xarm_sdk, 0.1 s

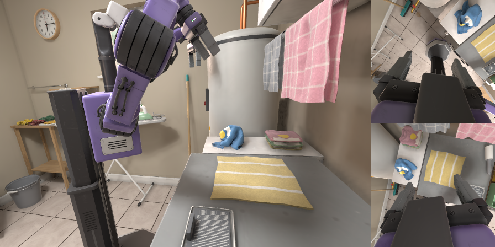R 391 -250 1306, 56 -11 -82, -18 -98 1, 94. L 523 189 1308, 0 0 -100, 0 -100 0, 94. Base. Camera 96 -803 1222, 32 92 -25, 94 -34 -6
right.set_servo_cartesian([391.3, -249.9, 1305.9, 179.6, -34.9, -9.9])
right.set_gripper_position(850)
left.set_servo_cartesian([523.1, 189.4, 1308.4, 179.9, 0.0, 0.0])
left.set_gripper_position(850)
base.move(0.0, 0.0, 0.0)

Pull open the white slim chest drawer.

right.set_servo_cartesian([391.0, -250.3, 1305.9, 179.6, -35.0, -9.9])
left.set_servo_cartesian([523.2, 188.3, 1308.2, 180.0, 0.0, 0.0])
base.move(0.0, 0.0, 4.6)
